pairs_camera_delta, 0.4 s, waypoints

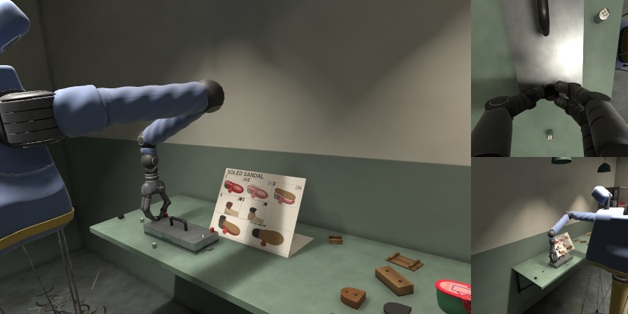R -364 273 1555, 8 98 20, -77 19 -61, 18, tips 0 -21 175, 15 19 177, -15 20 177. Base. Camera 620, -8 -98 -20

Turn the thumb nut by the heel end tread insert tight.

position x=+0 y=+1 z=-3 rotation rx=+3.6 ry=+44.1 rz=+8.6 grip=-15 thumb thumb_x=+0 thumb_y=+23 thumb_z=-10 index index_x=+0 index_y=-17 index_z=-7 middle middle_x=+0 middle_y=-15 middle_z=-6 | base forward=+0 left=+0 turn_left=+0.0
